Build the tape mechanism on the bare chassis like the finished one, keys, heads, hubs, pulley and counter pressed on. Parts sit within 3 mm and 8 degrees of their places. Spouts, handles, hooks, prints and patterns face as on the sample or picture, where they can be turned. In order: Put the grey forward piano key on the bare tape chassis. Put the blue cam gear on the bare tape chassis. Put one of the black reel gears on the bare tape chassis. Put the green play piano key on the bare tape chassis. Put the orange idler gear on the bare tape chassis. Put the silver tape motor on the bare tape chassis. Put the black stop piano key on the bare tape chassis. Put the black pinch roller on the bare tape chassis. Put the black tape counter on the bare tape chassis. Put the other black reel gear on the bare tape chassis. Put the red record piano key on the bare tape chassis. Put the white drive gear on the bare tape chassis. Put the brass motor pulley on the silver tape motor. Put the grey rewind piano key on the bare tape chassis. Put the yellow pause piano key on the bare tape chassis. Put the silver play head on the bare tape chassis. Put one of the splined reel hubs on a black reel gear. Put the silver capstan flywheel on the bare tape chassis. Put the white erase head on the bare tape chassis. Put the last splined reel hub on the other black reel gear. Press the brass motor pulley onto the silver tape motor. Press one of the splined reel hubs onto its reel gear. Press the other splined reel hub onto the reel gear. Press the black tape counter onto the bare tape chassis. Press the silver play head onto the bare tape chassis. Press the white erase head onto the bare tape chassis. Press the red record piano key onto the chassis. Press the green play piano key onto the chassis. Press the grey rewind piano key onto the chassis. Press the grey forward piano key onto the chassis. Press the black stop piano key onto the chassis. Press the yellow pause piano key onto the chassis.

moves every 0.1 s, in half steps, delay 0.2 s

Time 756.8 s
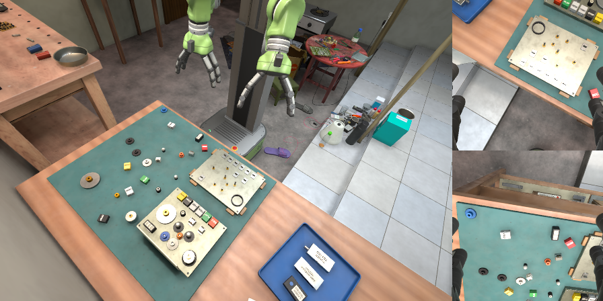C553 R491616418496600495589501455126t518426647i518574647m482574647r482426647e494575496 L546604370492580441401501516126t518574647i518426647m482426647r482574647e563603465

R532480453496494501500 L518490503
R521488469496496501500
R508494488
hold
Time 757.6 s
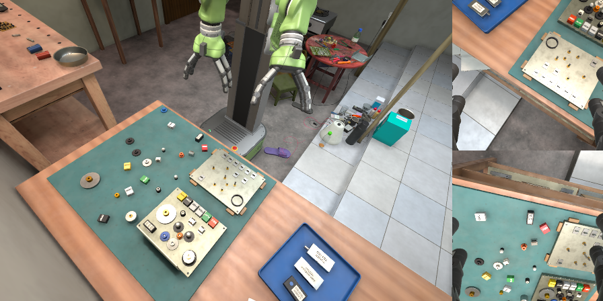C553 R498612408496600492591500459126t518426647i518574647m482574647r482426647e498570488 L551601369493577436401500511126t518574647i518426647m482426647r482574647e565604466

R498498504 L501496504
hold
hold
hold
hold
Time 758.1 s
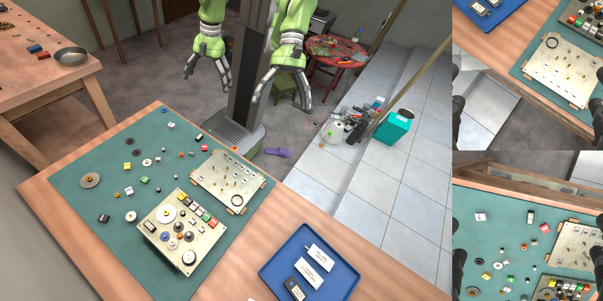C553 R498612408496600492591500459126t518426647i518574647m482574647r482426647e497570488 L551601370493577436401500511126t518574647i518426647m482426647r482574647e565604467

hold
R498500504498498501500
R497504503498496504500
R494510502498492510500
R490516503497488515500
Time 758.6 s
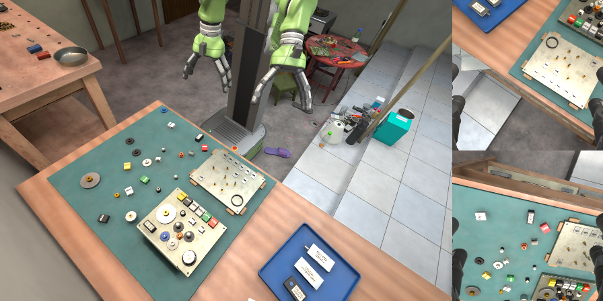C553 R498612408495600491592501460126t518426647i518574647m482574647r482426647e498571488 L551601370493577436401500511126t518574647i518426647m482426647r482574647e565604467

R487522503497484521500
R483526501496480527500
R481530502496476529500
R478530502495470535500
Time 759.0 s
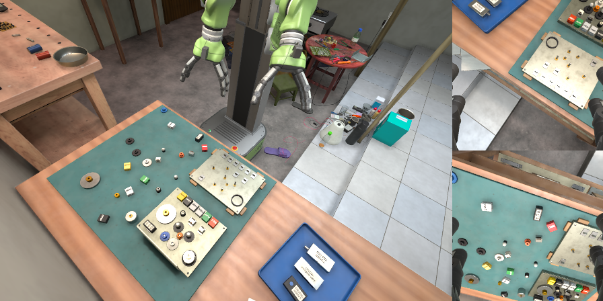C553 R494617408483598488595513470126t518426647i518574647m482574647r482426647e500575490 L551601370493577436401500511126t518574647i518426647m482426647r482574647e565604467

R476526502496466542500
R476524502497462547500
R478518502498458551500
R483512504500456557500
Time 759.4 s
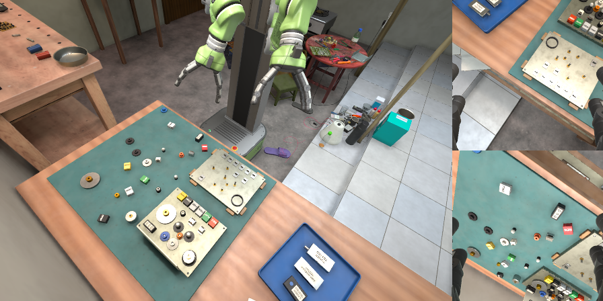C553 R489622407460589479592539492126t518426647i518574647m482574647r482426647e504583495 L551601370493577436401500511126t518574647i518426647m482426647r482574647e565604467

R485500504501452564500
R490488503503450570500
R491468502501450580500
R489436496492456592500
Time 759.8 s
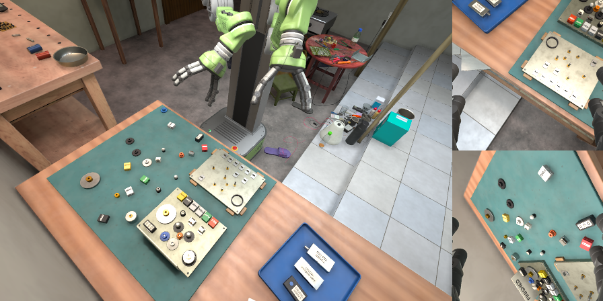C553 R485623407436566461564574520126t518426647i518574647m482574647r482426647e508593505 L551601370493577436401500511126t518574647i518426647m482426647r482574647e565604466

R488402489481462596500
R498378481469466595500
R521368478464466592500e491534536
R554378481464462589500e488526533 Le500504497
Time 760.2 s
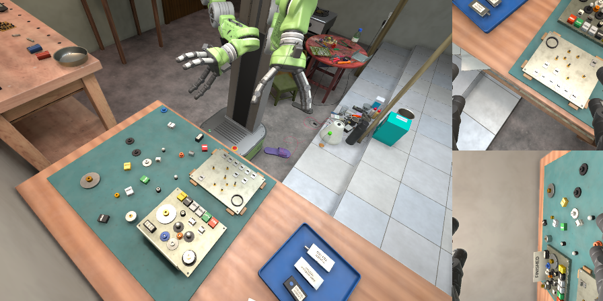C553 R483603403424513437499598521126t518426647i518574647m482574647r482426647e508604516 L551601370493577436401500511126t518574647i518426647m482426647r482574647e565604466

R589400486473454590500e485524533
R619436490484450591500e485528535
R640478494497448591500e484528534
R648528497512450591500e484526534
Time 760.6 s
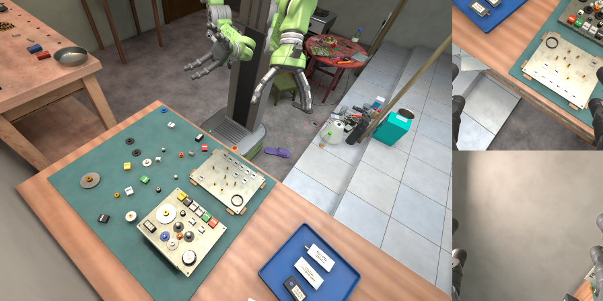C553 R501581399456460420439579494126t518426647i518574647m482574647r482426647e506608523 L551601369493577436401500511126t518574647i518426647m482426647r482574647e565604466

R638568495528456591500
R612594488536468592500
R582600477539480592500
R554592468538488593500
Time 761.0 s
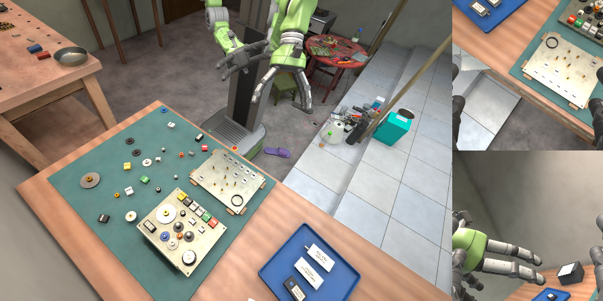C553 R530592397508464407407530480126t518426647i518574647m482574647r482426647e504613529 L551601370493577436401500511126t518574647i518426647m482426647r482574647e565604466

R533578465536490594500
R517572468533490594500e500492469
R507566476532488593500
R491566486532484593500
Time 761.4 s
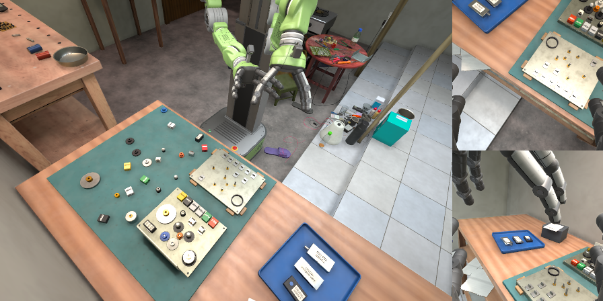C553 R539611389528501404408472473126t518426647i518574647m482574647r482426647e503612525 L551601370493577436401500511126t518574647i518426647m482426647r482574647e565604466

R479562497532482590500
R468558505531478586500e501478466
R458552511533476581500e499480467
R450546518532474577500e499480467
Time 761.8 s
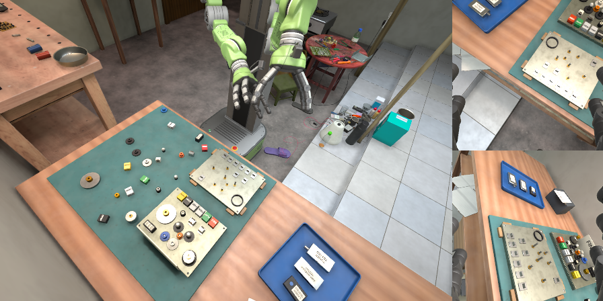C553 R536626388526539412446431453126t518426647i518574647m482574647r482426647e503607519 L551601370493577436401500511126t518574647i518426647m482426647r482574647e565604466

R444536523533474574500e500476469 L500498503
R439530530532474570500e498478473
R437520534532474564500e500478474
R437512536534474560500e500478472
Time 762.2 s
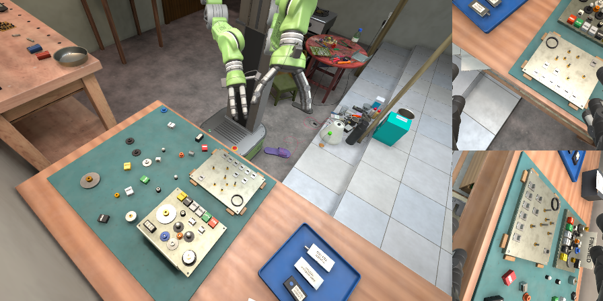C553 R524635392513568428496427431126t518426647i518574647m482574647r482426647e503603513 L551601370493577436401500511126t518574647i518426647m482426647r482574647e565605466

R438502535533474556500e501476473
R445496534532472549500e500476474
R451488532531474544500e501474476
R456484531530474540500e502476477
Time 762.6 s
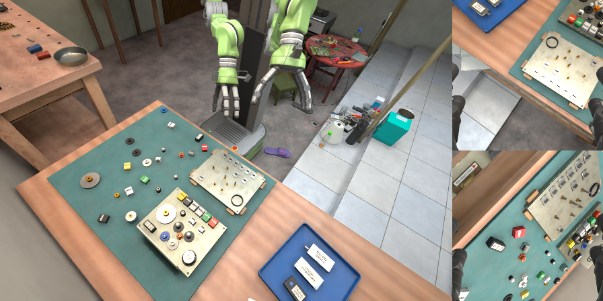C553 R511637399495584445536451421126t518426647i518574647m482574647r482426647e503599509 L551601370493577436401500511126t518574647i518426647m482426647r482574647e565605466

R462480529528476537500e503476479
R466480528525478531500e503478482
R472476523522482526500e503480485
R475478520518484522500e504482483
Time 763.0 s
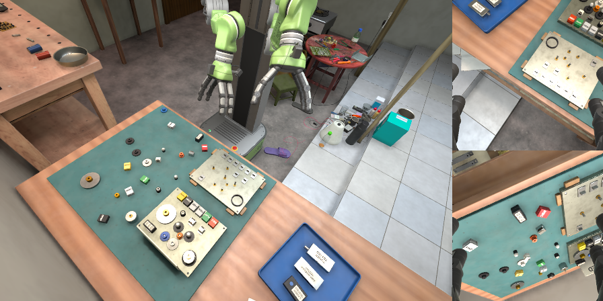C553 R503634405481590460560479423126t518426647i518574647m482574647r482426647e503595505 L551601370493577436401500511126t518574647i518426647m482426647r482574647e565604466

R481480518515486519500e503486487
R484482516514488514500e501488489
R489486512510492510500
R494492508505496506500
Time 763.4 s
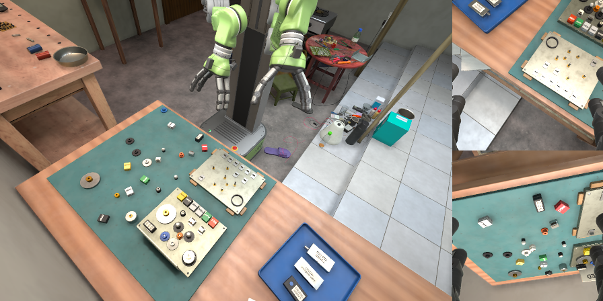C553 R498630409472591468570496428126t518426647i518574647m482574647r482426647e504592503 L551601370493577436401500511126t518574647i518426647m482426647r482574647e565604466

hold
hold
R487502500500496500500t500501500i500499500m500499500r500501500
R469508497500490500500t500507500i500493500m500493500r500507500
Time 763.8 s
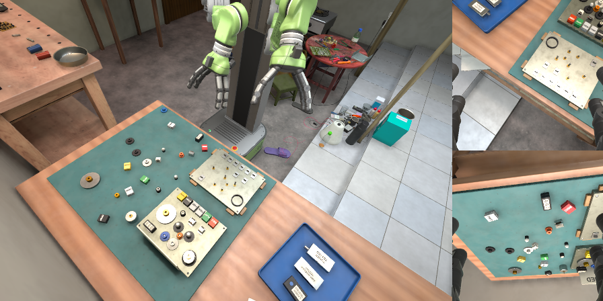C553 R497629409470591470571500430126t518426647i518574647m482574647r482426647e504592502 L551601370493577436401500511126t518574647i518426647m482426647r482574647e565604466

R447516492500482500500t500512500i500488500m500488500r500512500
R434524489500478500500t500511500i500489500m500489500r500511500
R425534487500474500500t500509500i500489500m500489500r500511500
R425542487500472500500t500506500i500489500m500489500r500511500
